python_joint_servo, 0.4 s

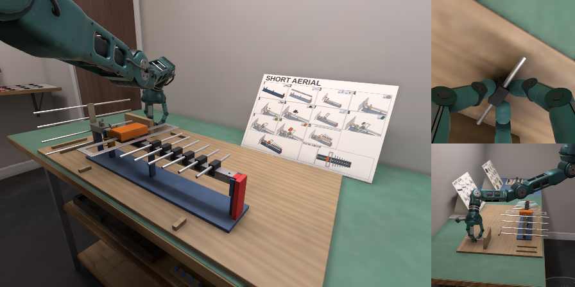R joints -27 64 31 36 -78 115, 603 338 37, 0 0 -100, 0 -100 0, 19, tips 0 -19 153, 14 8 153, -16 9 153. Torso joints 558. Base. Camera 19 -361 315, 77 51 -38, 56 -82 5
arm.servo_j([-0.473, 1.123, 0.547, 0.624, -1.353, 2.001])
arm.gripper.move(0.019)
arm.move_thumb(0.000, -0.019, 0.153)
arm.move_index(0.014, 0.008, 0.153)
arm.move_middle(-0.016, 0.009, 0.153)
torso.move(0.558)
base.move(0.000, 0.000, 0.000)

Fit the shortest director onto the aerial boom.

arm.gripper.move(0.000)
arm.move_thumb(0.000, -0.010, 0.149)
arm.move_index(0.006, 0.003, 0.148)
arm.move_middle(-0.010, 0.005, 0.149)
